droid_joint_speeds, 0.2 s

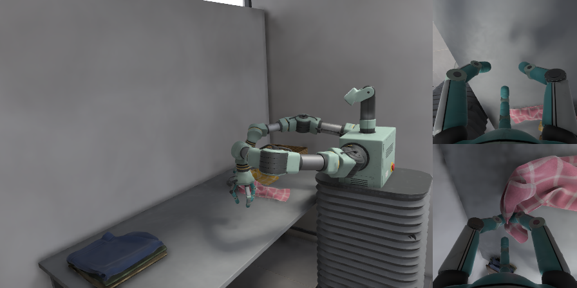R joints 103 -3 -106 54 -105 75 62, 677 82 919, 39 16 -91, -85 44 -28, 34, tips 0 -4 144, 10 8 146, -50 29 147. L joints 122 65 -122 108 -110 101 27, 437 391 894, 0 0 -100, 94 34 0, 56, tips 0 36 147, 31 -18 146, -31 -18 147. Torso joints 254. Base. Camera -325 1475 1492, 62 -75 -24, -78 -62 -8

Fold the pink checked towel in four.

[-0.12, -0.05, 0.03, -0.10, -0.10, -0.28, -0.02, 0.86, 0.000, 0.000, 0.000, 0.000, 0.000, 0.000, 0.000, 0.000, 0.000, 0.00, 0.00, 0.00, 0.00, 0.00, 0.00, 0.00, 0.61, 0.000, 0.000, 0.000, 0.000, 0.000, 0.000, 0.000, 0.000, 0.000, 0.000, 0.000, 0.000, 0.00]
